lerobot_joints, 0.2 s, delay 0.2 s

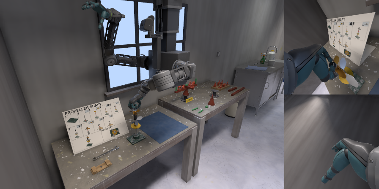R joints 97 12 -34 92 35 -76 37, 566 4 935, 70 42 -57, 56 18 81, 96, tips 15 -12 123, 21 106 124, 4 106 125, -13 107 122. L joints 94 19 -117 136 36 -78 109, 317 -21 280, 0 0 -100, -94 35 0, 5, tips 18 -32 106, 19 -61 108, 6 -44 71, -10 -40 63. Torso joints 489. Base. Camera 919 897 851, -55 -75 -37, -80 60 -3
{"right_j1.pos": 96.8, "right_j2.pos": 11.6, "right_j3.pos": -33.6, "right_j4.pos": 92.0, "right_j5.pos": 34.7, "right_j6.pos": -75.8, "right_j7.pos": 37.2, "right_grip.pos": 100, "right_thumb_x.pos": 15.0, "right_thumb_y.pos": -12.0, "right_thumb_z.pos": 123.1, "right_index_x.pos": 21.1, "right_index_y.pos": 105.7, "right_index_z.pos": 124.2, "right_middle_x.pos": 4.0, "right_middle_y.pos": 106.3, "right_middle_z.pos": 125.3, "right_ring_x.pos": -12.5, "right_ring_y.pos": 106.7, "right_ring_z.pos": 121.6, "left_j1.pos": 94.0, "left_j2.pos": 19.4, "left_j3.pos": -117.4, "left_j4.pos": 135.9, "left_j5.pos": 35.7, "left_j6.pos": -78.2, "left_j7.pos": 108.9, "left_grip.pos": 6, "left_thumb_x.pos": 17.7, "left_thumb_y.pos": -31.8, "left_thumb_z.pos": 106.1, "left_index_x.pos": 18.7, "left_index_y.pos": -60.6, "left_index_z.pos": 107.6, "left_middle_x.pos": 6.3, "left_middle_y.pos": -43.7, "left_middle_z.pos": 70.7, "left_ring_x.pos": -9.8, "left_ring_y.pos": -40.2, "left_ring_z.pos": 62.8, "t1.pos": 489.0, "forward.pos": 0.0, "left.pos": 0.0, "turn_left.pos": 0.0}

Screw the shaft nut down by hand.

{"right_j1.pos": 96.9, "right_j2.pos": 11.6, "right_j3.pos": -33.6, "right_j4.pos": 92.0, "right_j5.pos": 34.7, "right_j6.pos": -75.9, "right_j7.pos": 37.2, "right_grip.pos": 100, "right_thumb_x.pos": 14.9, "right_thumb_y.pos": -12.0, "right_thumb_z.pos": 123.1, "right_index_x.pos": 21.1, "right_index_y.pos": 105.6, "right_index_z.pos": 124.3, "right_middle_x.pos": 3.9, "right_middle_y.pos": 106.3, "right_middle_z.pos": 125.3, "right_ring_x.pos": -12.6, "right_ring_y.pos": 106.7, "right_ring_z.pos": 121.6, "left_j1.pos": 108.1, "left_j2.pos": 25.4, "left_j3.pos": -129.6, "left_j4.pos": 132.9, "left_j5.pos": 37.8, "left_j6.pos": -31.7, "left_j7.pos": 68.5, "left_grip.pos": 0, "left_thumb_x.pos": 17.7, "left_thumb_y.pos": -38.6, "left_thumb_z.pos": 102.9, "left_index_x.pos": 19.8, "left_index_y.pos": -53.5, "left_index_z.pos": 104.3, "left_middle_x.pos": 6.3, "left_middle_y.pos": -43.8, "left_middle_z.pos": 66.7, "left_ring_x.pos": -9.8, "left_ring_y.pos": -40.3, "left_ring_z.pos": 58.6, "t1.pos": 489.0, "forward.pos": 0.0, "left.pos": 0.0, "turn_left.pos": 0.0}
